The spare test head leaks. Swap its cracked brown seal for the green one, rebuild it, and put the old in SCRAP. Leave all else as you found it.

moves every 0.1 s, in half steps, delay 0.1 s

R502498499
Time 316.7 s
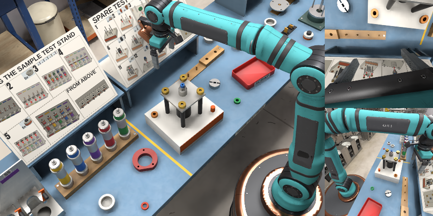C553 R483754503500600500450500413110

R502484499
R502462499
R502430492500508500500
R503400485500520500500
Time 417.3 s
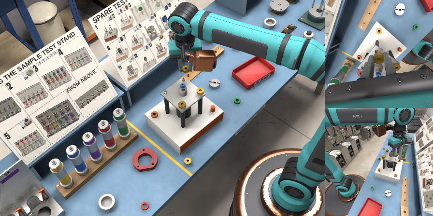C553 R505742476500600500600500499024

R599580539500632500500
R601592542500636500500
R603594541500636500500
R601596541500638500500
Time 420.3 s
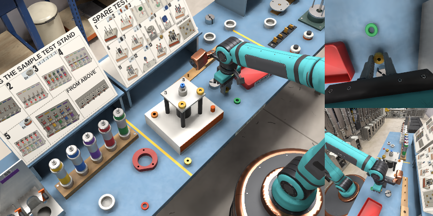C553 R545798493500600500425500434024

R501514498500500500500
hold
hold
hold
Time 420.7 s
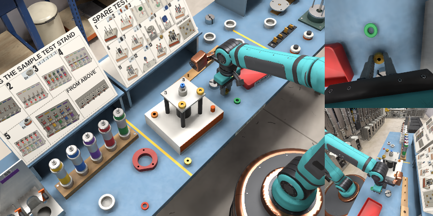C553 R545800493500600500425500434024

R501502498500500500514
hold
R501500498
hold
hold
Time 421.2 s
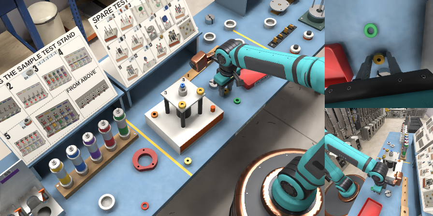C553 R545800493500600500425500434038

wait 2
R500476500500504500500
R500450500500512500500
R501410498500524500500
R500382497500536500500
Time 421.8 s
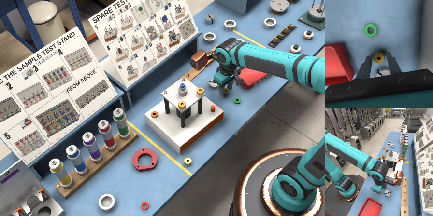C553 R545798493500600500423500436038

R494362491500550500500
R488356482500564500500
R476360466500580500500
R464370450500594500500
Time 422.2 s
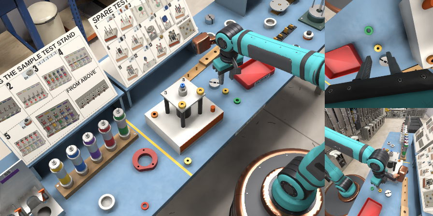C553 R544778492500600500410500457038

R448386434501606498500
R439404423500614498500
R432424415500616500500
R429442411500614500500
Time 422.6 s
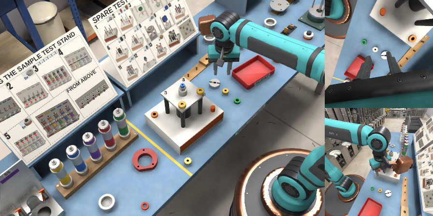C553 R537759483500600500401500511038

R426452408498614501500
R425456406498612501500
R428460408498608501500
R439466420499594501500
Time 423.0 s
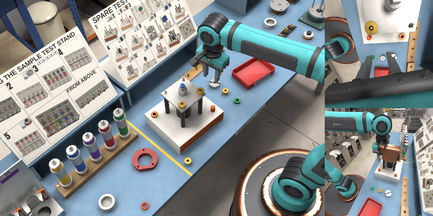C553 R526750469500600501427500569038

R454474437497574500500
R470484461498546499500
R485492480
R496498494498508499500
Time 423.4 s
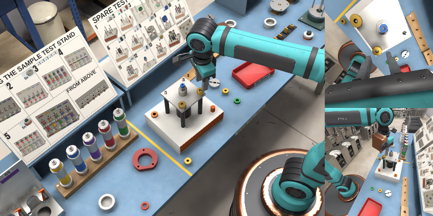C553 R517745458500600501465499594038

R501498498
hold
hold
R501506498
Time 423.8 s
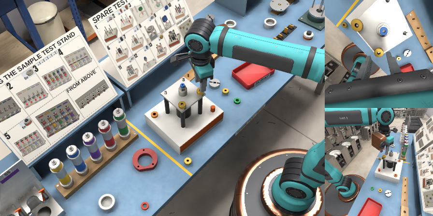C553 R516745457500600500468500595038

R503518499
R503532499
R503538499
R503538499
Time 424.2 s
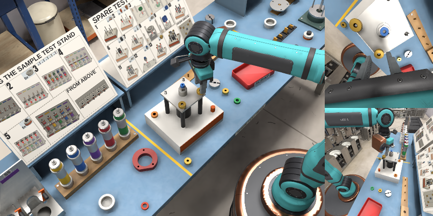C553 R516748457500600500468500595038

R503532499
R503524499
hold
hold
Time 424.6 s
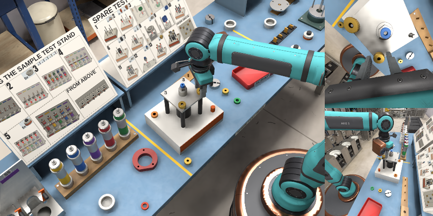C553 R516754457500600500468500595038

R501500498500500500462
hold
hold
hold
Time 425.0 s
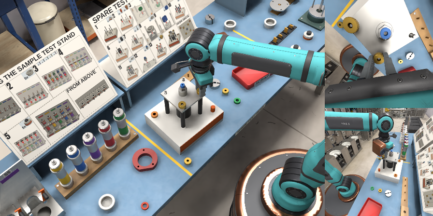C553 R516754457500600500468500595024

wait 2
R501498498500454500500
R501498498500410500500
R501498498500372500500
R501498498499358502500
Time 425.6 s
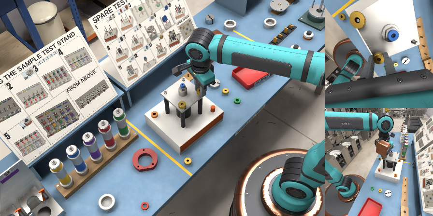C553 R516754457500600500444500583024

R501498498499354502500
R502498499498354501500
R502498499498354501500
R502498500498356500500
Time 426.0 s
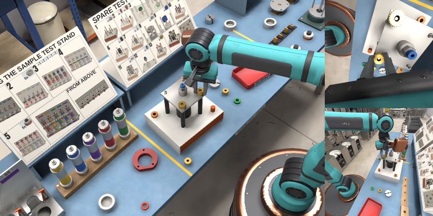C553 R516754457500600500401500516024

R500498498498356500500
R500498498498356500500
R501498498500354500500
R501498498499354502500
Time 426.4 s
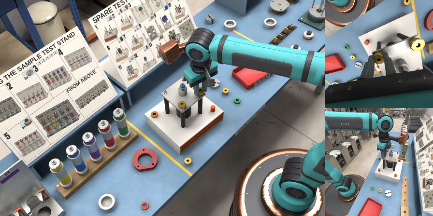C553 R516754457500600500420500440024

R501498499499354501500
R500498500498354501500
R499498498498354501500
R500498498498356500500
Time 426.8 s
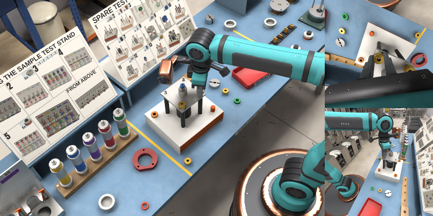C553 R516754457500600500490500401024

R500498498498356500500
R500498498498356500500
R501498498498354499500
R501498498500354500500
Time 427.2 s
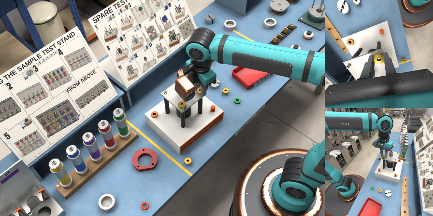C553 R516754458500600500565500424024

R500498497500354500500
R501498497500356500500
R501498497500356500500
R500498498500356500500
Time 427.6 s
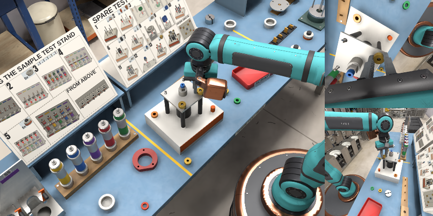C553 R516754458500600500600500496024

R500498498500354500500
R501498498500360500500
R501498498500394500500
R501498498500434500500
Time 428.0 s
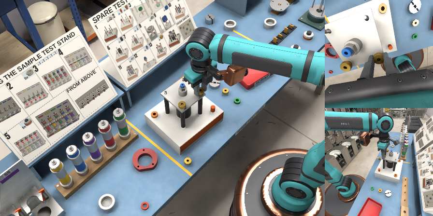C553 R516754458500600500573500569024

R501498499500470500500
R502498499500488500500
hold
hold
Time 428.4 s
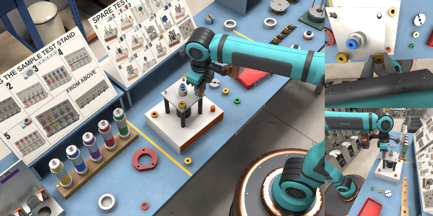C553 R516754457500600500557500582024

hold
R502498499500500500514
R502498499500500500509
hold
hold
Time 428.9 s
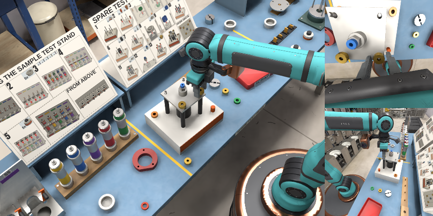C553 R516754457500600500557500582033

R502498499500508500500
R502498499500546500500
R502498499500592500500
R502498499500626500500
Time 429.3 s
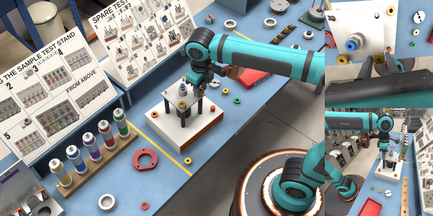C553 R516754457500600500567500574033

R501498499500642500500
R501498498500646500500
R501498498500648500500
R502498498500650500500
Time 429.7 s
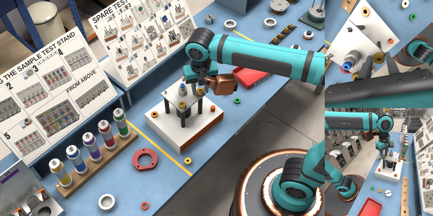C553 R516754457500600500600500506033

R502498500500650500500
R502498499501650502500
R502498499501648502500
R502498499500648503500
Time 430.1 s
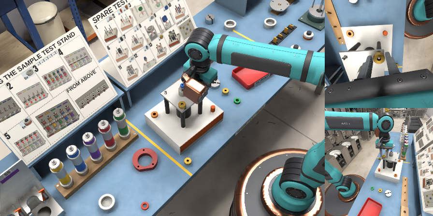C553 R516754457501600500571500430033

R503498500499648502500
R503498499499648502500
R502498499500648500500
R502498498502648500500
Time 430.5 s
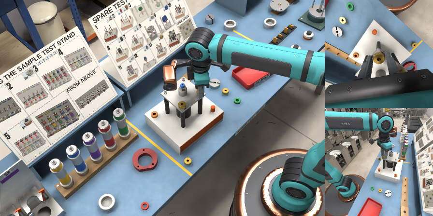C553 R516754457500600499496499400033

R502498500502648500500
R502498499502648499500
R502498499502648499500
R501498499501648501500
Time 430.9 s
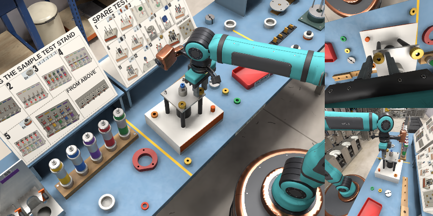C553 R516754457500600499423500436033

R501498498502650501500
R503498499502650501500
R502498500500650498500
R502498500500648498500
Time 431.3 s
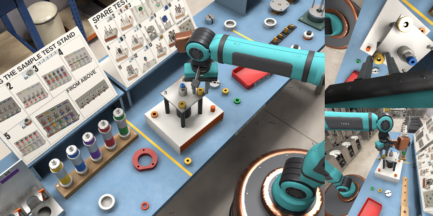C553 R516754457499600500401499514033

R500498500499648498500
R502498499502648499500
R502498499502642499500
R501498498501610498500
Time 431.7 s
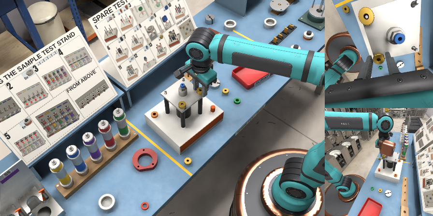C553 R516754457500600500444500583033

R501498498498572499500
R501498498498536499500
hold
hold
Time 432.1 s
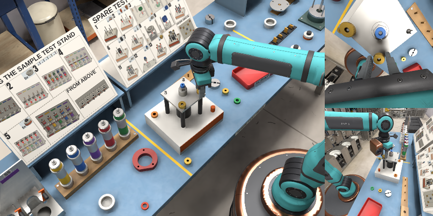C553 R516754457500600500482500598033

R502498500500500500467
hold
hold
hold
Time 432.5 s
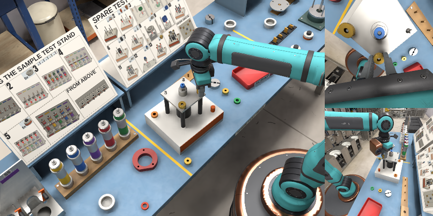C553 R516754457500600500483500598024

R502498498500492500500
R502498498500454500500
R502498498500408500500
R502498499500374500500
R503498499500358500500
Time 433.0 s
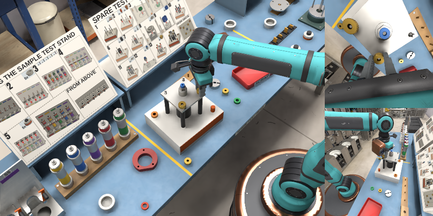C553 R516754457500600500463500593024

R503498499500354500500
R503498500500352500500
R502498499500352500500
R502498499500352500500
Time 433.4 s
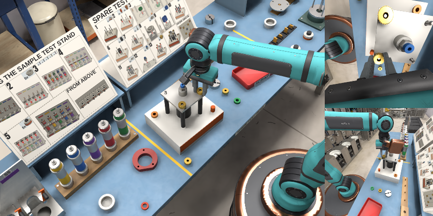C553 R516754457500600500408500538024

R500498500500352500500
R500498500500350500500
R500498500500350502500
R500498500499350502500
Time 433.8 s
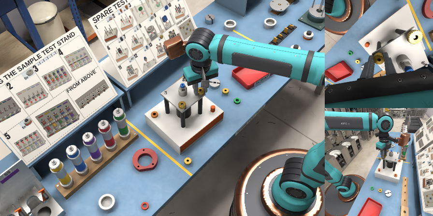C553 R516754457500600500410500457024

R500498500499352502500
R500498500498352501500
R500498500498352501500
R499498498498352501500
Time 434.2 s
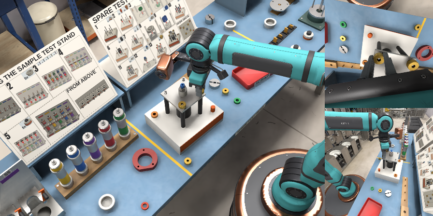C553 R516754457500600500471500404024

R500498498498352500500
R498498498498352500500
R499498497498350499500
R499498497500350500500
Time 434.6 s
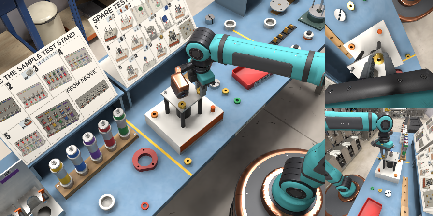C553 R516754458500600500551500414024

R500498497500350500500
R500498497500352500500
R501498497500352500500
R500498498500352500500
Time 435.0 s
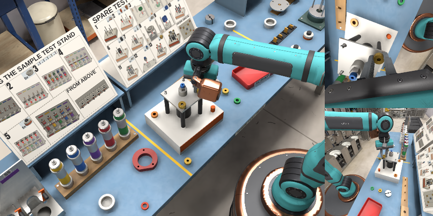C553 R516753458500600500598500481024

R500498498500352500500
R501498496500358500500
R502498496500390500500
R502498497500428500500
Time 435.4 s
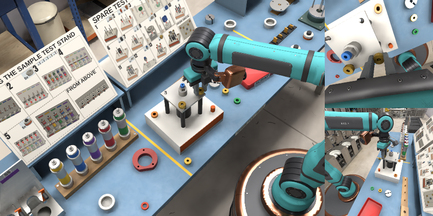C553 R516753458500600500581500559024

R503498497500464500500
R502498499500484500500
hold
hold
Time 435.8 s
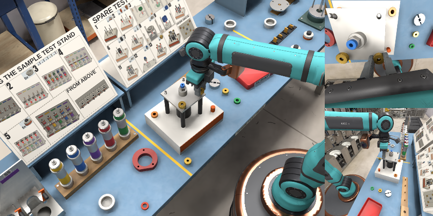C553 R516753458500600500558500582024

hold
R503498498500500500514
R503498498500500500509
hold
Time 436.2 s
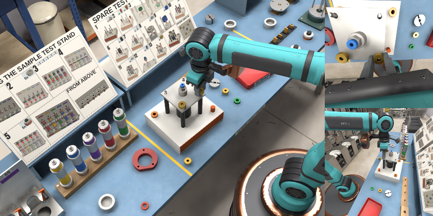C553 R516753458500600500557500582035

R502498499
R500498500500508500500
R500498500500546500500
R502498499500592500500
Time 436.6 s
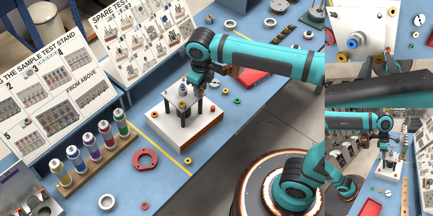C553 R516753457500600500558500582033

R502498499500628500500
R501498499500642500500
R501498498500646500500
R503498499500648500500
